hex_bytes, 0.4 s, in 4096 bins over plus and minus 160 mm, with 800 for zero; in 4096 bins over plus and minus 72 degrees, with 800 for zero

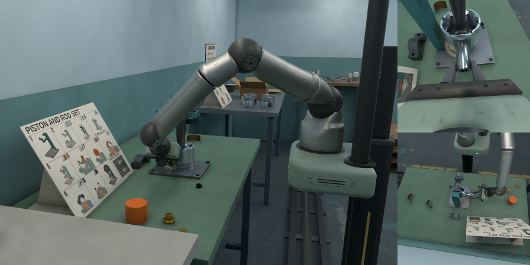R -94 419 1259, 21 63 75, 96 0 -27, 35. Camera 1269, 0 24 97, 100 -1 0

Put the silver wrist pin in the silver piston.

8E67FB915800800800C76
